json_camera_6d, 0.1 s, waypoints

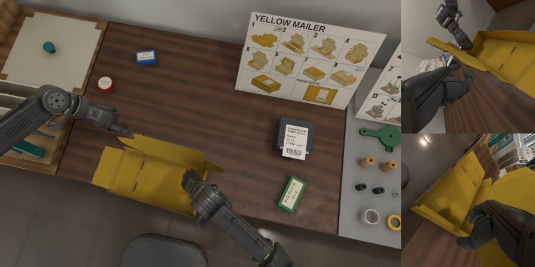R -6 167 956, 35 10 93, -85 -39 36, 41, tips 13 13 105, 17 66 105, 3 66 105, -10 67 102, -23 68 92. L -278 -37 928, 13 4 99, -92 -36 13, 0, tips 36 -67 75, 23 -122 80, 4 -30 60, -8 -28 54, -17 -29 51. Base. Camera 1830, 0 -29 -96
{"right": {"position": [-0.006, 0.167, 0.956], "rotation": [-0.395, 0.917, 0.056, -0.847, -0.388, 0.363], "gripper": 0.041, "thumb": [0.013, 0.013, 0.105], "index": [0.017, 0.066, 0.105], "middle": [0.003, 0.066, 0.105], "ring": [-0.010, 0.067, 0.102], "little": [-0.023, 0.068, 0.092]}, "left": {"position": [-0.278, -0.037, 0.928], "rotation": [-0.363, 0.932, 0.009, -0.923, -0.361, 0.133], "gripper": 0.000, "thumb": [0.036, -0.067, 0.075], "index": [0.023, -0.122, 0.080], "middle": [0.004, -0.030, 0.060], "ring": [-0.008, -0.028, 0.054], "little": [-0.017, -0.029, 0.051]}, "base": [0.000, 0.000, 0.000]}

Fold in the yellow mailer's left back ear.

{"right": {"position": [-0.031, 0.162, 0.957], "rotation": [-0.567, 0.824, 0.007, -0.781, -0.540, 0.314], "gripper": 0.041, "thumb": [0.012, 0.013, 0.104], "index": [0.016, 0.067, 0.106], "middle": [0.003, 0.066, 0.105], "ring": [-0.010, 0.067, 0.102], "little": [-0.023, 0.068, 0.092]}, "left": {"position": [-0.338, -0.041, 0.950], "rotation": [-0.273, 0.957, -0.099, -0.962, -0.271, 0.036], "gripper": 0.000, "thumb": [0.036, -0.067, 0.075], "index": [0.023, -0.120, 0.081], "middle": [0.004, -0.030, 0.060], "ring": [-0.008, -0.028, 0.055], "little": [-0.016, -0.028, 0.052]}, "base": [0.000, 0.000, 0.000]}
